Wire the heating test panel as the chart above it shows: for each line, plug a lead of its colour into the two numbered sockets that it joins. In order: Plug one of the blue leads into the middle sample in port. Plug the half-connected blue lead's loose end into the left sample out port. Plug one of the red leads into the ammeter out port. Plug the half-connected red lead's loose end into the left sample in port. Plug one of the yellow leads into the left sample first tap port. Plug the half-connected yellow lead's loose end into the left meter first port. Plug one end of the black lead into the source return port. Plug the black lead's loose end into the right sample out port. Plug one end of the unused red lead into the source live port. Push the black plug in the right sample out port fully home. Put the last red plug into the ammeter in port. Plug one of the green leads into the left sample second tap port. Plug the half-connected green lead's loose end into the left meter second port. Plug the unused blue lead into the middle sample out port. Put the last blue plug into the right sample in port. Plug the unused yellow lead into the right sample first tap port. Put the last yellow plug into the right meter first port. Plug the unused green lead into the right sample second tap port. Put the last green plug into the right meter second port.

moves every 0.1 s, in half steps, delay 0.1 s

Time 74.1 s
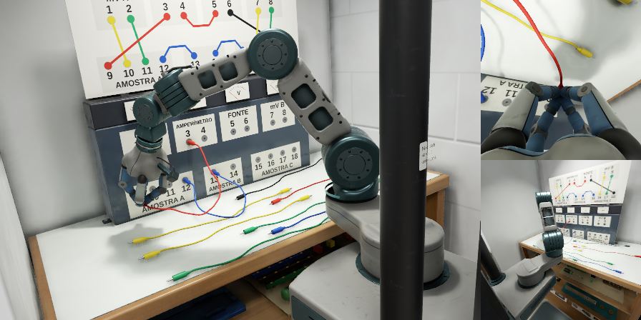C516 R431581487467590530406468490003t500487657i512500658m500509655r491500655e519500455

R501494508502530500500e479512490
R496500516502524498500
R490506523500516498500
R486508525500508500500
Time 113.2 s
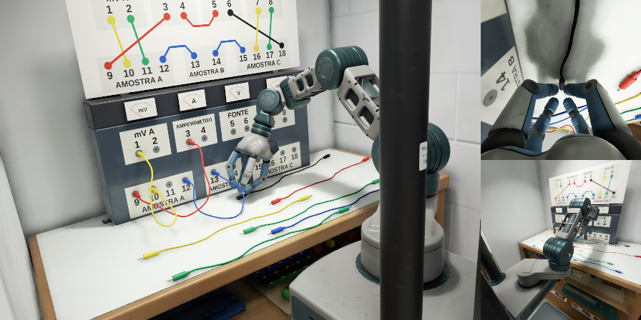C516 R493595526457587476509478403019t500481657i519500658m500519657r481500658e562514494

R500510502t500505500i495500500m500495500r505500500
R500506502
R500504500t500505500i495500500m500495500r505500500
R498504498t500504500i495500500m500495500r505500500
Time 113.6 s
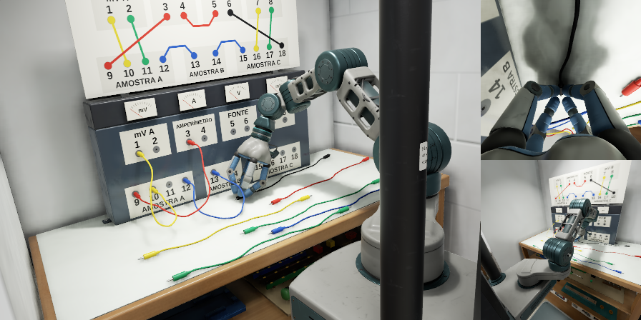C516 R493598526457587476509478403011t500485658i516500658m500516658r485500658e562515494

R498506498t500508496i487500494m500487494r513500494
R500506500t500514492i479500488m500480488r521500488
R500508500500500500500t500514492i479500487m500481488
hold
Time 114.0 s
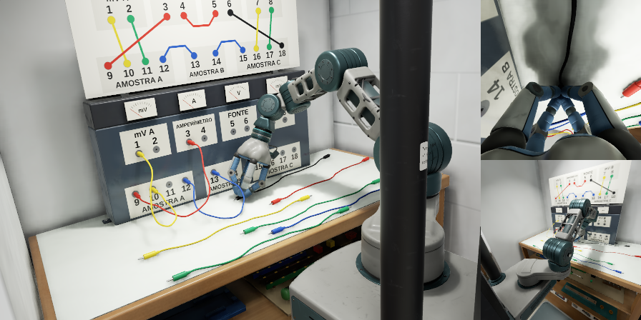C516 R493598526457587477509478403004t500487657i513500658m500510656r490500656e562515494

Rt500515492i478500486m500482489r519500488
R500508500t500516491i476500485m500481488r520500487
Rm500480487r521500486
Rm500481488r520500487
hold
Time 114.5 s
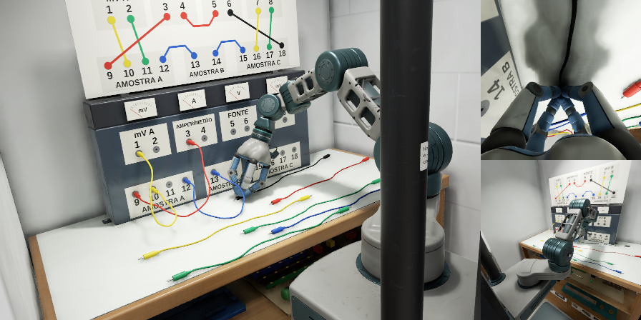C516 R493598526457587477509479403003t500487657i513500657m500509655r491500656e562515494

hold
R502504500
R504498502
R507488505
R511474509t500517490i474500483m500479486r522500485
R515464509500504500500t500514493i479500488m500484491r517500490
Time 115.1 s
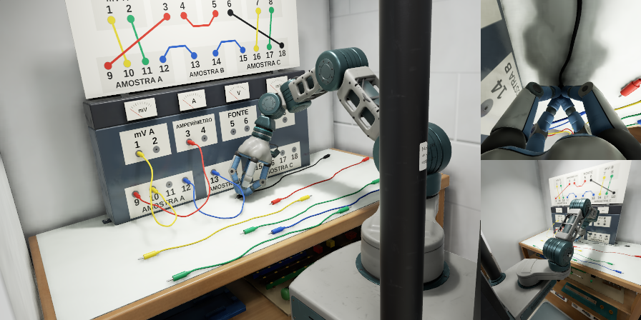C516 R494596527457587477509478403003t500487657i513500658m500509655r491500656e562515494

R521458506500508500500t500512494i483500490m500487493r513500492
R528458499500514500500i482500490
R532460495498520498500m500487492r514500492
R537464484496526496500
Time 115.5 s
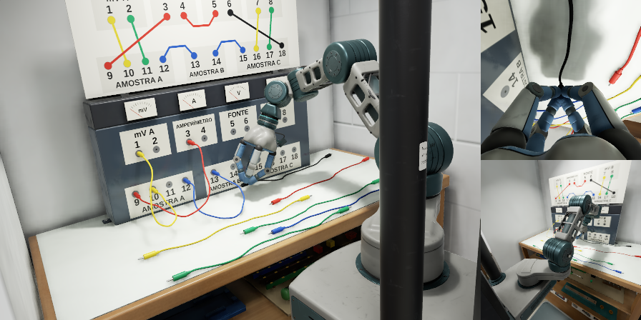C516 R499588528456587480501478402003t500487657i513500658m500509656r490500656e566510491

R540470478496532496500t500513493i480500489m500485491r516500491
R540472472498536496500t500515491i477500486m500482488r519500488
R540472472496536496500t500518490i474500483m500478486r523500485
R540472472496536498500t500520488i470500480m500475483r526500482
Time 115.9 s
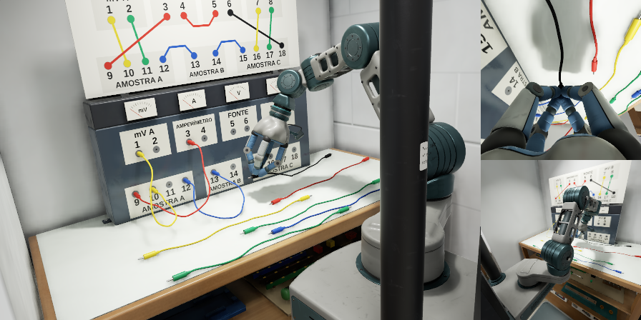C516 R507581523454588489477476406003t500487657i513500658m500509656r491500656e574502480

R542474472496536498500t500522486i467500477m500473480r528500479
R542474472496538496500t500524484i465500473m500470477r531500476
R540472472496538496500
R538472474496536498500
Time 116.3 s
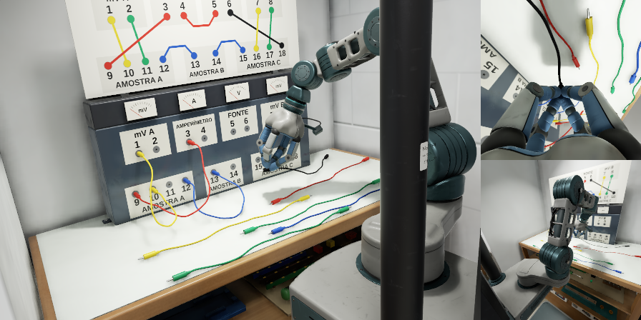C516 R516576518453589500451474417002t500487657i513500658m500508655r491500656e583495466

R536472477496536498500
R532472479496536498500
R530472481496536498500
R531472483496538500500
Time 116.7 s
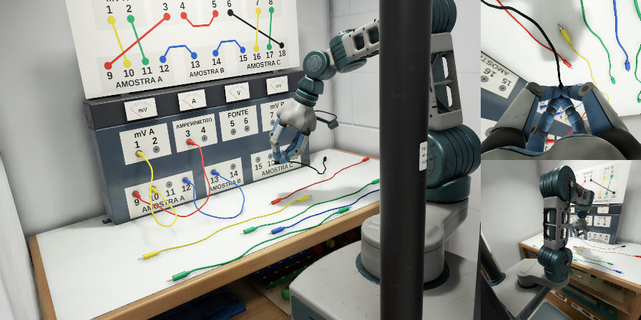C516 R524570513455589510430472434002t500487657i513500658m500508655r491500656e590491453

R531472483496538500500
R531470483496536498500
R532470481496536498500
R530472481498538500500
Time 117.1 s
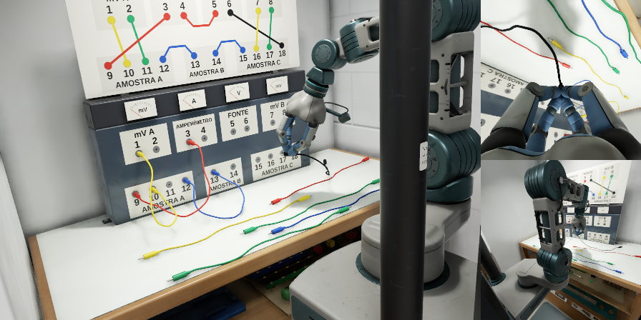C516 R531563510459589519415471457002t500487657i513500658m500508655r491500656e596490441

R530472481498538500500
R529472483496536500500
R527474485496534500500
R523478486498530500500
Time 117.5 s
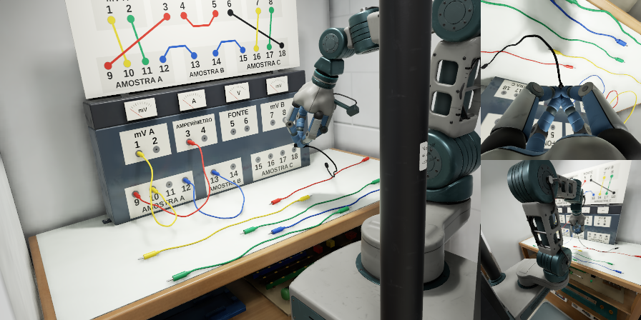C516 R537557506465589528407469482002t500487657i513500658m500508655r491500656e602491432

R519480488498524500500
R513486493498518500500
R510492495498512500500t500519488i471500480m500477484r524500483e510496497
Rt500514492i479500487m500485490r516500489
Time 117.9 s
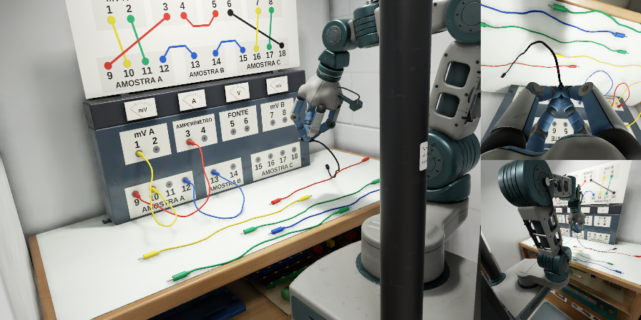C516 R541554504470590533405469498002t500487657i513500658m500508655r491500656e606492428

R502498498t500512494i482500490m500488493r513500492
hold
hold
hold
